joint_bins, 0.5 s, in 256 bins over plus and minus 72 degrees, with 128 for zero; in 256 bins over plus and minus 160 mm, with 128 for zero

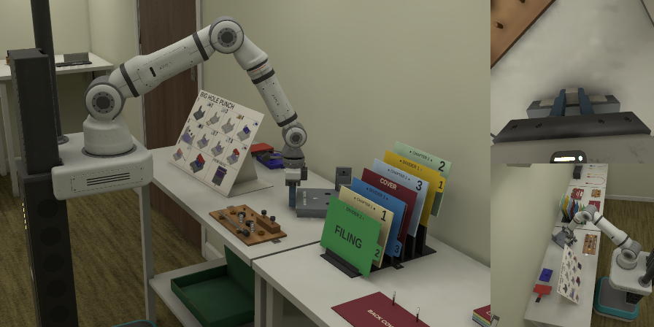R joints 21 58 94 1 28 8, 588 -202 21, 0 1 -100, 50 87 0, 23. Torso joints 602. Base. Camera -389 -1879 850, 41 85 -34, 90 -43 0

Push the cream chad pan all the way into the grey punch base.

128 127 129 128 129 128 83 128 128 128 128
